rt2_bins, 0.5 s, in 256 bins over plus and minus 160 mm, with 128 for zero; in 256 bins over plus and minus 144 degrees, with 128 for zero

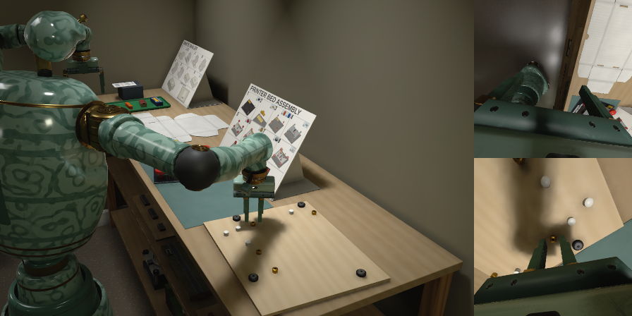R 314 -528 38, 0 0 -100, -48 88 0, 26. L 463 286 239, 0 0 -100, 78 -62 0, 110. Base. Camera -659 -1074 720, 78 48 -41, 53 -85 1

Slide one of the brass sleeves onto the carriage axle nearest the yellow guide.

0 129 128 117 128 128 128 196 128 128 128 128 128 128 0 128 128 128
